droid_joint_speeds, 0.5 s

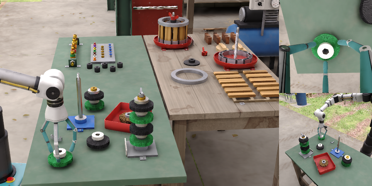R joints 59 72 -80 84 -98 70 -145, 473 -454 47, 0 0 -100, 93 -37 0, 76, tips 0 -38 200, 41 24 202, -41 24 202. Torso joints 432. Base. Camera 889 -1899 947, -7 91 -41, 100 8 0

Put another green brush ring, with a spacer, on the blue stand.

[0.00, 0.00, 0.00, 0.00, 0.00, 0.00, 0.00, 0.45, 0.000, 0.000, 0.000, 0.022, 0.013, -0.003, -0.020, 0.013, -0.003, 0.000, 0.000, 0.000, 0.000]
